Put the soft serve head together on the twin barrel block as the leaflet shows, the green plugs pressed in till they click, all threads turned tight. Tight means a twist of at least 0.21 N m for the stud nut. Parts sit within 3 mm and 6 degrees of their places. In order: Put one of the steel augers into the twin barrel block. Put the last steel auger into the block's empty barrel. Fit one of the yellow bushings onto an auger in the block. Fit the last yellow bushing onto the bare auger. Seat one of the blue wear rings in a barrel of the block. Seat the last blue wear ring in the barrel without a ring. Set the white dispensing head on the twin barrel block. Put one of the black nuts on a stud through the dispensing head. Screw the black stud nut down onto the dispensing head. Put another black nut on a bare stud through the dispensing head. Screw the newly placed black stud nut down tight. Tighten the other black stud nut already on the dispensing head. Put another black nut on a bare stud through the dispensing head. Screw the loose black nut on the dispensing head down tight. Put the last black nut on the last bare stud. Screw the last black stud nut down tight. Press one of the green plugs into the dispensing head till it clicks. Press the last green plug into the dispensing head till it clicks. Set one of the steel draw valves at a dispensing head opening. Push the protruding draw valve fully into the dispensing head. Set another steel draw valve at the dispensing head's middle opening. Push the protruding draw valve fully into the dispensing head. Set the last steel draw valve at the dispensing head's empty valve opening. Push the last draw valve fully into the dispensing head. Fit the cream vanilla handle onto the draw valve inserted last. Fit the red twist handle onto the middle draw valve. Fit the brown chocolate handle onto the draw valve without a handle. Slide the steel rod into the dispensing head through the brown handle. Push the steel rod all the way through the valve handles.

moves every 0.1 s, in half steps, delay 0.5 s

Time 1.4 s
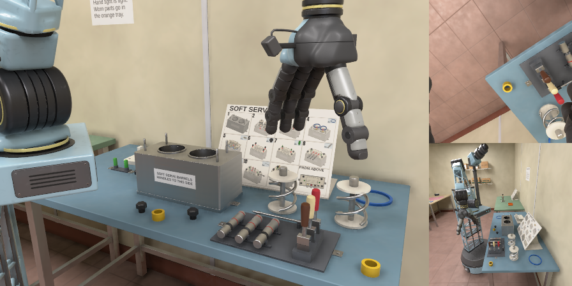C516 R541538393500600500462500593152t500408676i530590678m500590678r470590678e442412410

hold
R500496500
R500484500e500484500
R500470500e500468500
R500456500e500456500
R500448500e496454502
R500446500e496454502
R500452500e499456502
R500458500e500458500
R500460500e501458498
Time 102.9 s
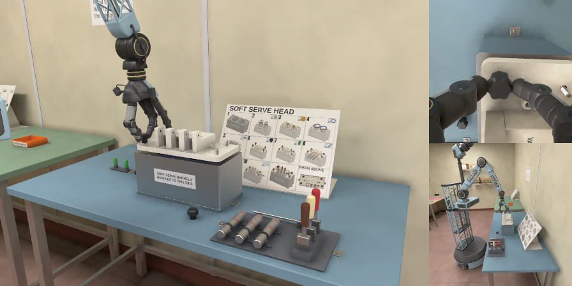C516 R439571538503600504550495587025t500474676i530595676m500522678r470599675e401402490

R500500500499496502500t500499500m500501500
R500500500493482503500t500497500m500503500
R499500502488466504500t500493500i500509495m500507500r500509495
R498500503484452507500t500490500i500516491m500510499r500515491
R499498506481444507500t500489500i500520487m500511499r500518488
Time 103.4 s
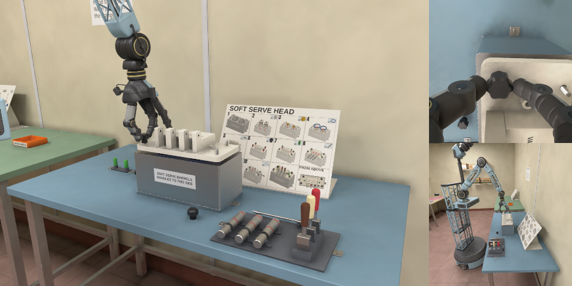C516 R439571538503600504550494586028t500472676i530596676m500524679r470599675e400402490

R500500504478440505500i500516489r500515488
R497502505477442502500t500496500i500513490m500505500r500509492
R496504507479446499500t500499500i500508493r500507494
R497508505482450498500i500505496r500505496
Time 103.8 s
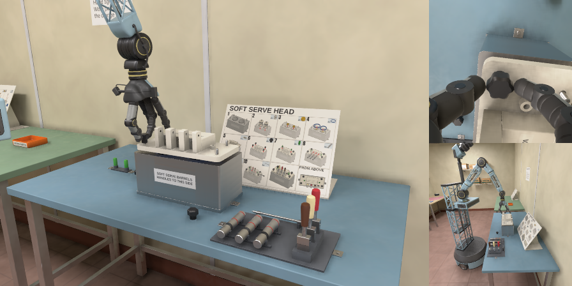C516 R439571539501600499535500594038t500468676i530600674m500529679r470604673e403404491

R495512504483452497500
R497514505484454495500i500501499e470518536
R493514503484454492500
R494514501485454490500i500501499
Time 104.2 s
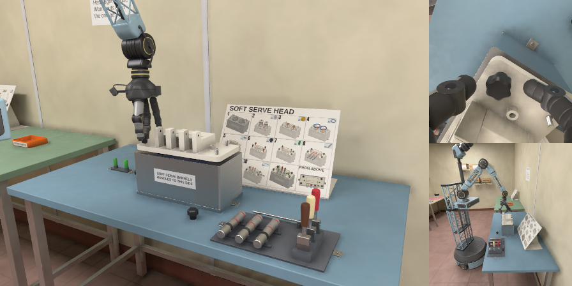C516 R439571540501599485493515599055t500459676i530621660m500538678r470620660e403408495

R496512502486458491500i500503498
R497512501490466494500i500504496
R497508501494480494500i500502498
hold
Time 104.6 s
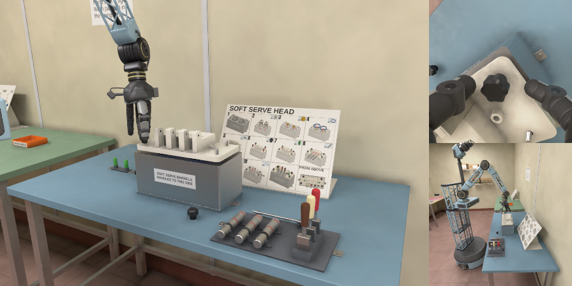C516 R438573540510596475461527588056t500459676i530623658m500538678r470624657e398411502

hold
hold
R473498502
R446498504
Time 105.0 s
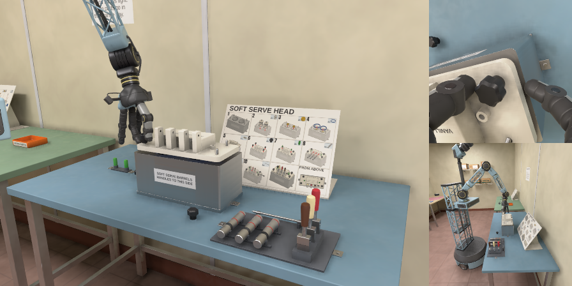C516 R438576540523593472440536571056t500459676i530624657m500538678r470624657e392413506

R442498518
R457500534
R487502551t500505499
R512500557t500507499
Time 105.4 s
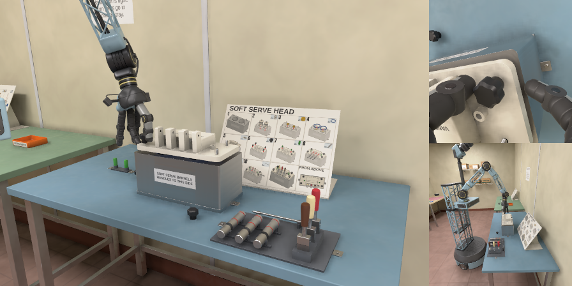C516 R437576540524593472440537571056t500459676i530625657m500538678r470624657e391413507

R543498548t500507499
R565500529
R556502490t500498500
R540500466t500493501
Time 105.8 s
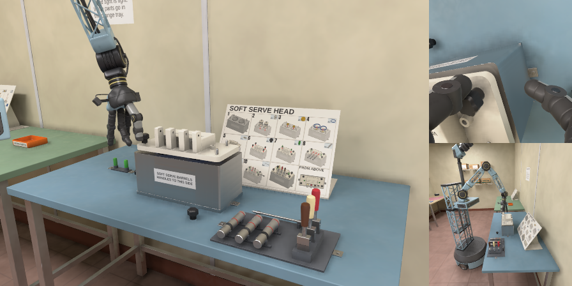C516 R427576543524593471441537571061t500454677i530625657m500538678r470624657e386414509

R515500450t500491502
R491502440t500487503
R460502444t500485503
R434502458t500489501
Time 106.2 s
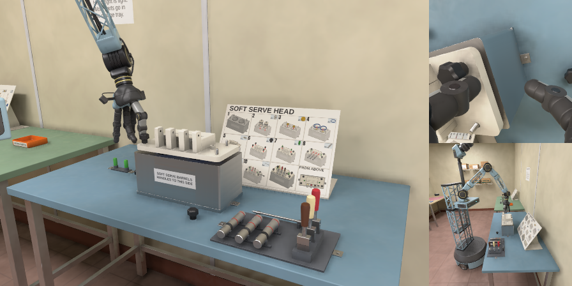C516 R433576552524593471441538571048t500467674i530625657m500538678r470624657e389417510

R441496508t500498500
R461500532t500501500
R488502545t500504500
R514500553t500508499
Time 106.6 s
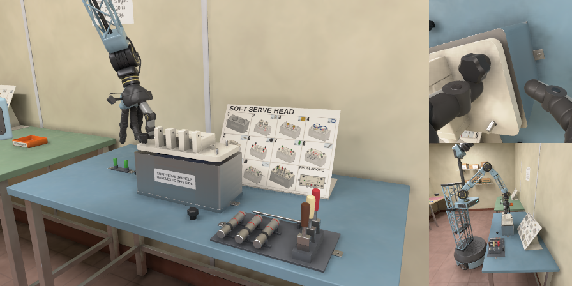C516 R438576544524593471439537570057t500458676i530625657m500538678r470624657e391414507

R542498553t500511499
R568498538t500510499
R578502507
R547506466
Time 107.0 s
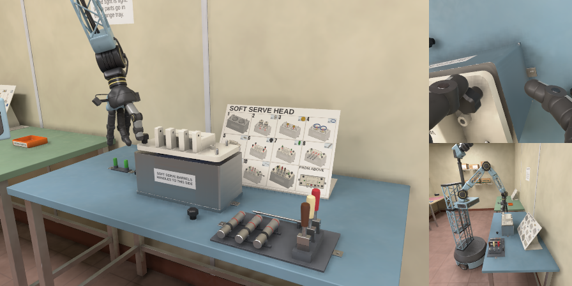C516 R427576543524593471441538571066t500449677i530625657m500538678r470624657e386414509

R513500449t500493502
R488500443t500490502
R460502444499502502500t500487502
R435502457t500490501
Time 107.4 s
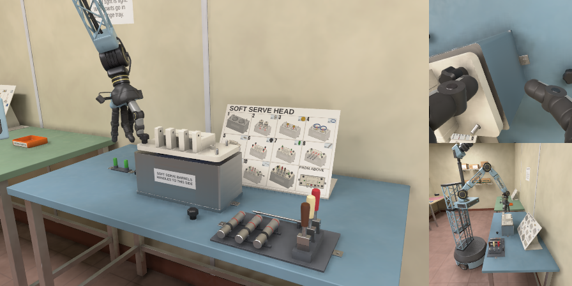C516 R431575552524593471443538573051t500465675i530625657m500538678r470624657e389416510

R439496507
R460500534t500501500
R487502546t500504500
R513500555t500508499
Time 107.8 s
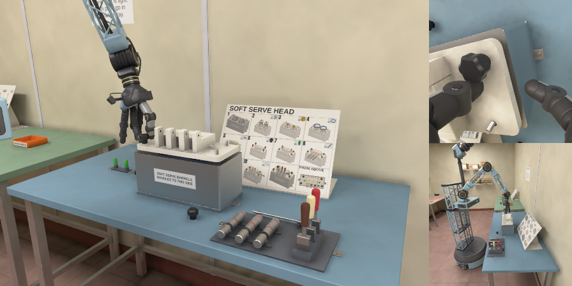C516 R438576544524593472439537570056t500460676i530625657m500538678r470624657e392414507

R544498551t500510499
R568500535t500507499
R567506495
R543502466t500496501
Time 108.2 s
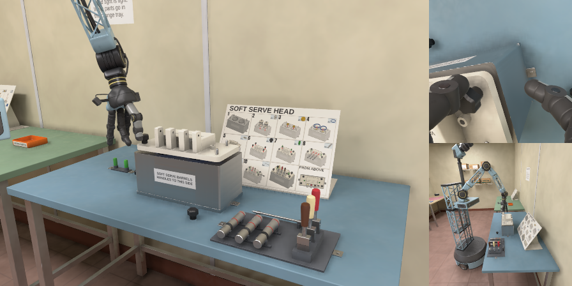C516 R427576544524593471441537571065t500450677i530625657m500538678r470624657e387414508

R513498449t500493502
R493500444t500490502
R483502449t500487502
Rt500490501
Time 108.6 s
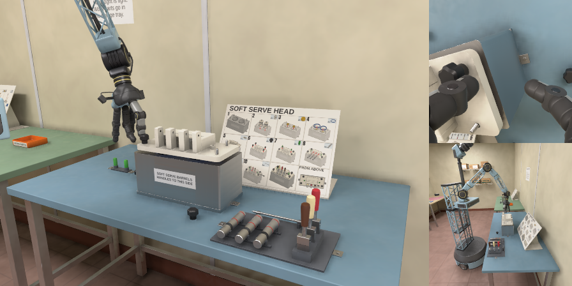C516 R434576552524593471441537572050t500466675i530625657m500539678r470624657e392417510

hold
R498502503
R496500500t500502500
R477498495t500503500
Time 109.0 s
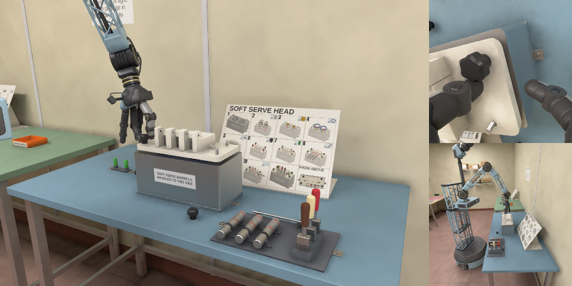C516 R438576544524593472439537570055t500460676i530625657m500539678r470624657e393414507

R459500493t500504500
R453500511t500506499
R461500532t500508499
R486500548t500509499
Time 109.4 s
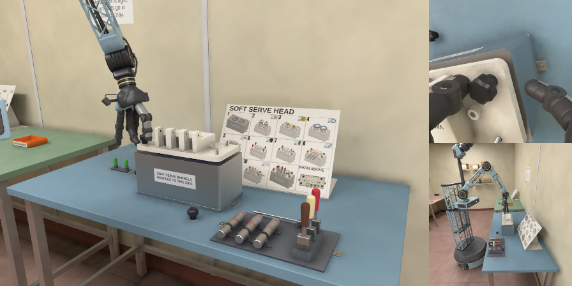C516 R436576542524593472440537571062t500454676i530625657m500539678r470624657e392414507

R513500555t500510499
R544498547t500508499
R563502528
R553502491t500497501
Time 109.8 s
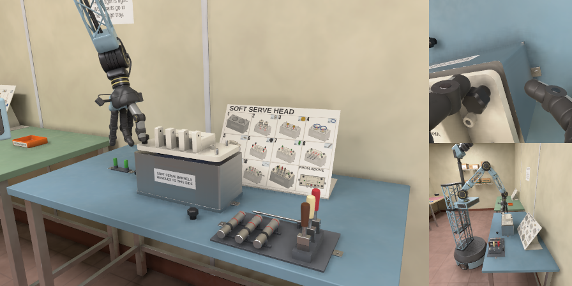C516 R430576541524593472440537571063t500453677i530625657m500539678r470624657e389413507

R538500470t500493501e514494490
R514500452t500490502
R492500441t500487502
R484500450t500485502
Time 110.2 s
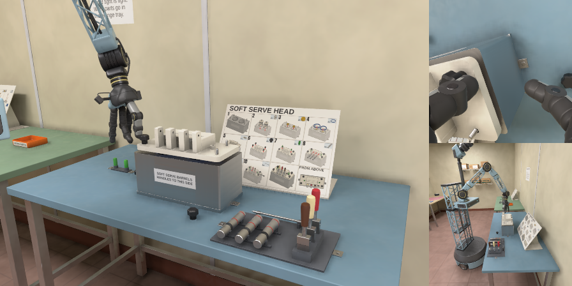C516 R431576551524593471441537572050t500466675i530625657m500539678r470624657e391417510

R479502458t500484502
hold
R496502502t500498500
Rt500501500
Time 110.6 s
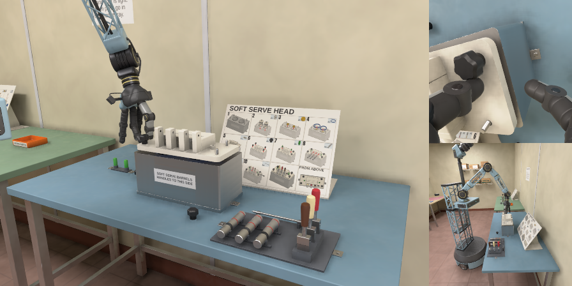C516 R438576549524593472439537571046t500469674i530625657m500539678r470624657e392416509

R501498498t500503500
R501498498t500504500
Rt500505500
Rt500506499
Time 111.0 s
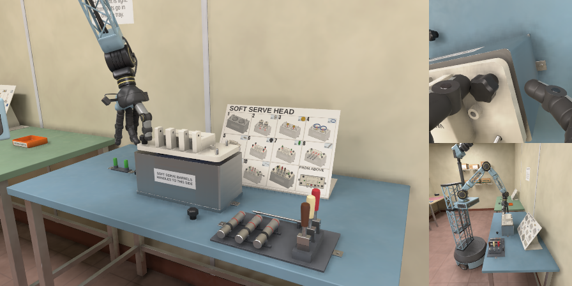C516 R436576542524593472440537571063t500452676i530625657m500539678r470624657e391414507

Rt500506499
Rt500506499
Rt500507499
R487498499
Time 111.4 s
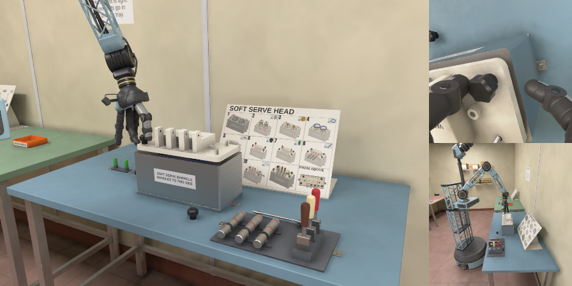C516 R436576542524593472440537571062t500454677i530625657m500539678r470624657e391414507

R467498493t500507499
R452498501t500508499
R451498521
R470500540t500509499
R492502550t500509499
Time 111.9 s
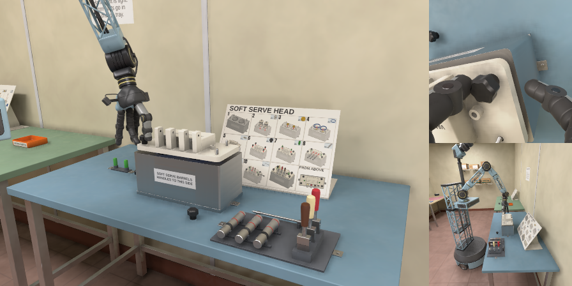C516 R436576542524593472440537571059t500456676i530625657m500539678r470624657e391414507

R515500547t500508499
R537500540t500503499
R542502519t500498500
R542500505t500495501
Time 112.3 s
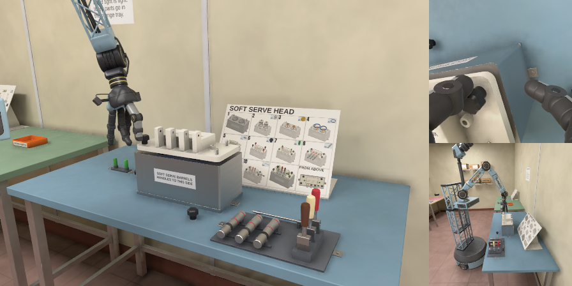C516 R427576544524593471441537572057t500458676i530625657m500539678r470624657e387413508

R538500488t500492501
R533500474t500491501
R517500461
R501498453t500493501
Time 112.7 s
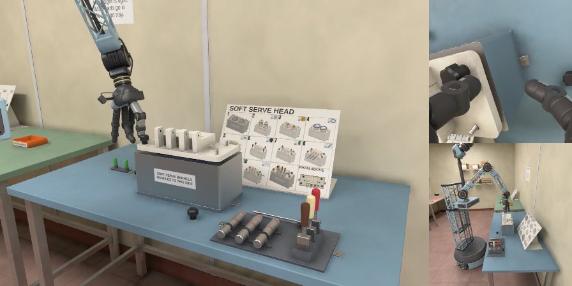C516 R432576552523593471440537571049t500467675i530625657m500539678r470624657e390417510

R492498460t500494501
R491500478
Rt500500501
R499500502t500502500
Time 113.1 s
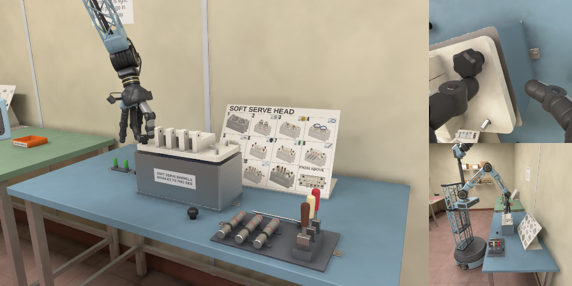C516 R439576548524593472440537571054t500461675i530625657m500539678r470624657e393416509

Rt500504500
Rt500504499
Rt500504499
R497500501t500504499
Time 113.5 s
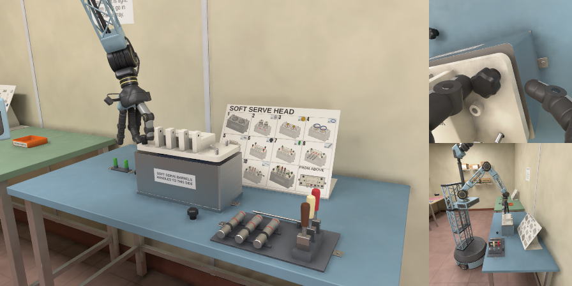C516 R438576543524593472440537571060t500456676i530625657m500539678r470624657e392414507

R496500502t500504499
Rt500504499
Rt500505499
hold
R497498501t500506499
R503488495
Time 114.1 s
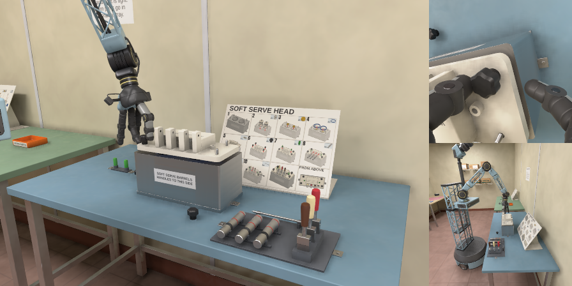C516 R437576543524593472440537571058t500457676i530625657m500539678r470624657e392414507

R509472494500502500500t500507499
R502450508505516503500
R492440528510534506500t500501500
R482450548515552510500t500497501
R477474556519562512500
R475508562522564509500
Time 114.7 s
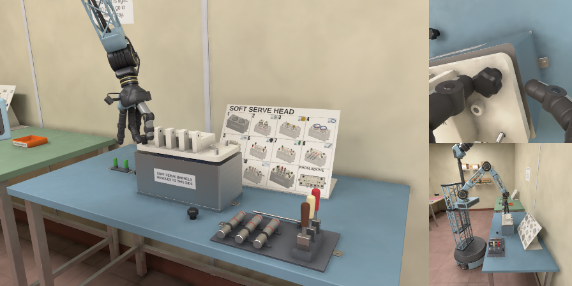C516 R438574542524593472440537571055t500460676i530625657m500539678r470624657e393414506

R477536559524564508500
R476566553523560505500t500499500
R478584550522554502500
R476594546520550498500
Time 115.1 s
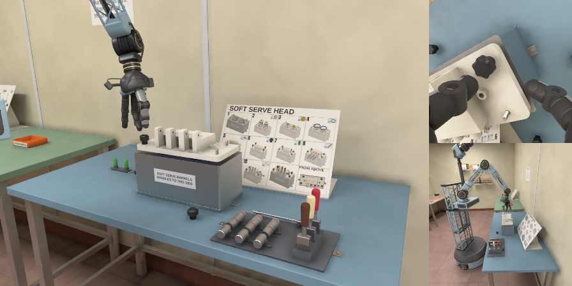C516 R434564551510597476465526590054t500461676i530625657m500539678r470624657e395409500

R477594544520550498500
R478592543519548496500
R481586538518544495500
R481570533516536493500
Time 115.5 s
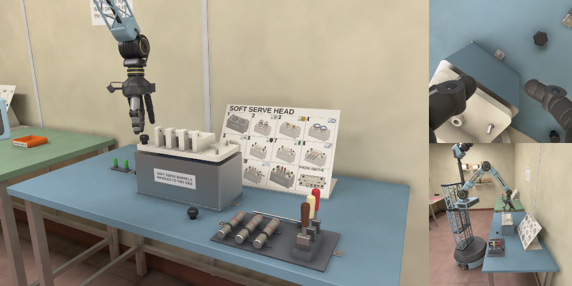C516 R429575563499599489505511599055t500460676i530625657m500539678r470624657e399416506

R488552523511526493500
R494528510507514497500
R498512503
hold
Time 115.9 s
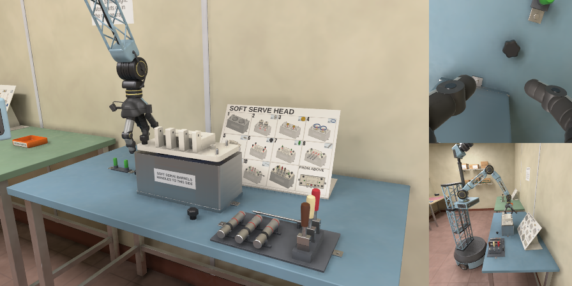C516 R425594572500600501539499592056t500460676i530625657m500539678r470624657e397427516

hold
R497524501t500502500m500498500
R497548501501500498500t500506500m500495500
R499556502t500509500m500491500
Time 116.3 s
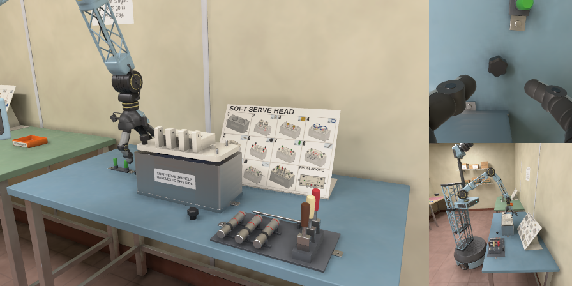C516 R423601575503600506550494586056t500460676i530625657m500539678r470624657e395432520

R499546502t500511500m500490500
R500540500t500512500m500489500
R499538497t500512500m500489500
R500524500t500508500m500493500
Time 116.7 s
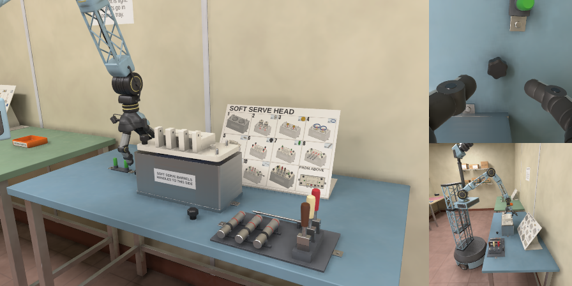C516 R423606575503600506550493586052t500461676i530625657m500537678r470624657e395435522

Rt500503499i500498502m500496499r500499501
Rt500504498i500493506m500491496r500493506
Rt500506497i500493506m500487495
Ri500492506m500489496r500492506
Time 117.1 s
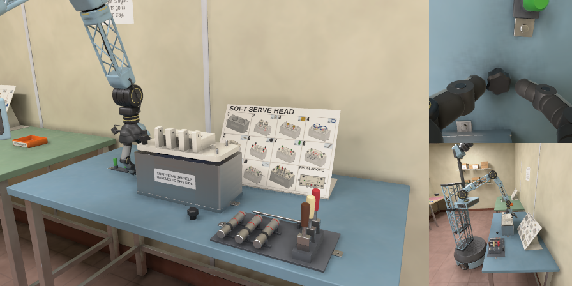C516 R423615575503600506550493586027t500474676i530625657m500524678r470624657e397442525

Rt500509497i500492506m500488496r500492506
R500496500i500492506r500492506
R500478500i500492505r500492505
R501454498i500492505r500492505
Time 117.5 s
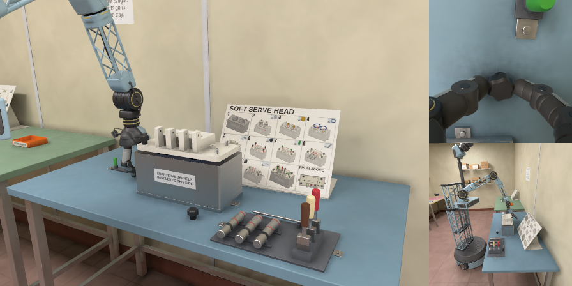C516 R423616575503600506550493586024t500475676i530620661m500523678r470619661e397443526

R508438491i500492505r500492505
R515432484i500492505r500492505
R528420475i500493504r500493504e499438460
R534408469
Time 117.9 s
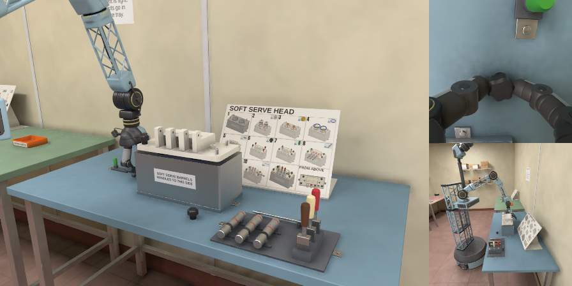C516 R423615575503600506550493586024t500475676i530611668m500523678r470611668e397443526

R537400464
R540400463
R542402463
R544406459497500501500
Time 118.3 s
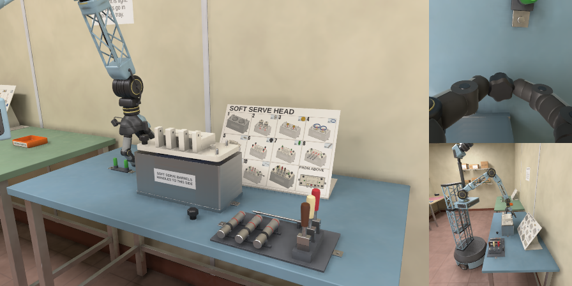C516 R426600573504600507550492586024t500475676i530600674m500523678r470600674e396430519

R549412453
R555418447
R562428442
R568438437
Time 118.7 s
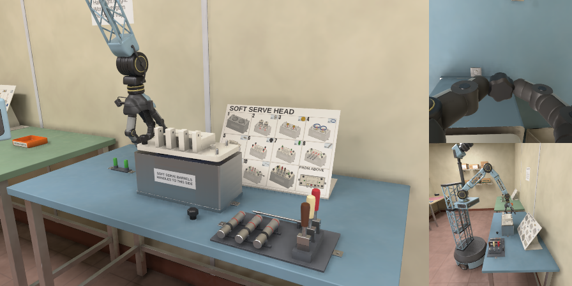C516 R434580565504600507550492586024t500476676i530599675m500523678r470598675e397415506

R573450433
R575456429497500501500
R577466426
R580474425
